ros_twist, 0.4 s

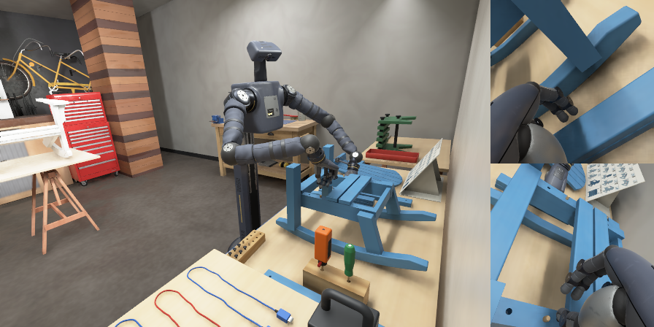R 519 -212 255, 0 0 -100, 24 97 0, 16, tips 15 31 125, 24 62 126, 6 63 125, -10 40 66, -22 39 59. L 469 208 38, 0 -4 -100, -4 100 -4, 63, tips 15 -7 125, 24 -86 125, 6 -86 125, -10 -40 66, -21 -39 60. Base. Camera 915 -1109 664, -65 70 -30, 75 66 -7

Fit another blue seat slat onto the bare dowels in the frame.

right_twist: {linear: {x: 0.000, y: 0.000, z: 0.000}, angular: {x: 0.00, y: 0.00, z: 0.00}}
right_gripper: {position: 0.016}
right_thumb: {thumb_x: 0.000, thumb_y: 0.000, thumb_z: 0.000}
right_index: {index_x: 0.000, index_y: 0.000, index_z: 0.000}
right_middle: {middle_x: 0.000, middle_y: 0.000, middle_z: 0.000}
right_ring: {ring_x: 0.000, ring_y: 0.000, ring_z: 0.000}
right_little: {little_x: 0.000, little_y: 0.000, little_z: 0.000}
left_twist: {linear: {x: 0.000, y: 0.000, z: 0.000}, angular: {x: 0.00, y: 0.00, z: 0.00}}
left_gripper: {position: 0.052}
left_thumb: {thumb_x: 0.000, thumb_y: -0.013, thumb_z: 0.000}
left_index: {index_x: 0.000, index_y: 0.019, index_z: 0.000}
left_middle: {middle_x: 0.000, middle_y: 0.015, middle_z: 0.000}
left_ring: {ring_x: 0.000, ring_y: 0.000, ring_z: 0.000}
left_little: {little_x: 0.000, little_y: 0.000, little_z: 0.000}
cmd_vel: {linear: {x: 0.000, y: 0.000}, angular: {z: 0.000}}
